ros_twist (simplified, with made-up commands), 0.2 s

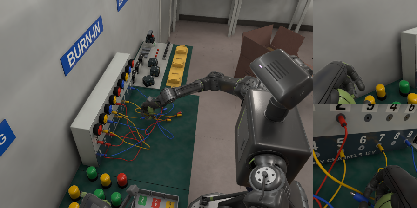R 545 -271 61, 20 34 -92, 74 -67 -9, 0, tips 19 35 106, 18 56 108, 6 45 63, -10 42 56, -22 42 51. L 563 303 238, 23 -51 -83, -95 8 -31, 10, tips 18 -30 106, 18 -65 108, 6 -44 74, -10 -40 67, -21 -39 59. Base. Camera 294 647 1030, 15 -73 -67, -98 -20 1

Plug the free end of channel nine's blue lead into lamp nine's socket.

right_twist: {linear: {x: 0.021, y: -0.045, z: 0.079}, angular: {x: 0.07, y: -0.23, z: -0.65}}
right_gripper: {position: 0.000}
right_thumb: {thumb_x: 0.000, thumb_y: 0.000, thumb_z: 0.000}
right_index: {index_x: 0.000, index_y: 0.000, index_z: 0.000}
right_middle: {middle_x: 0.000, middle_y: 0.000, middle_z: 0.000}
right_ring: {ring_x: 0.000, ring_y: 0.000, ring_z: 0.000}
right_little: {little_x: 0.000, little_y: 0.000, little_z: 0.000}
left_twist: {linear: {x: 0.000, y: 0.000, z: 0.000}, angular: {x: 0.00, y: 0.00, z: 0.00}}
left_gripper: {position: 0.010}
left_thumb: {thumb_x: 0.000, thumb_y: 0.000, thumb_z: 0.000}
left_index: {index_x: 0.000, index_y: 0.000, index_z: 0.000}
left_middle: {middle_x: 0.000, middle_y: 0.000, middle_z: 0.000}
left_ring: {ring_x: 0.000, ring_y: 0.000, ring_z: 0.000}
left_little: {little_x: 0.000, little_y: 0.000, little_z: 0.000}
cmd_vel: {linear: {x: 0.000, y: 0.000}, angular: {z: 0.00}}
